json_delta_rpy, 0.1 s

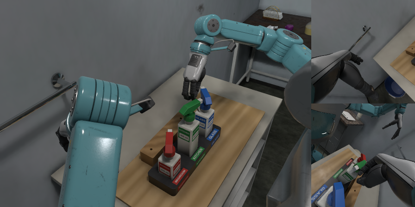R 504 -110 251, 0 0 -100, -12 99 0, 7, tips 14 36 125, 21 57 126, 4 57 125. L 476 317 358, 0 0 -100, -100 0 0, 96, tips 15 12 123, 21 -106 124, 4 -106 125. Base. Camera 135 484 764, 53 -58 -62, -76 -65 -4

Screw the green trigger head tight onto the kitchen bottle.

{"right": {"position": {"x": -8.9, "y": -1.5, "z": -0.1}, "rotation": {"roll": 0.0, "pitch": 0.1, "yaw": 1.9}}}
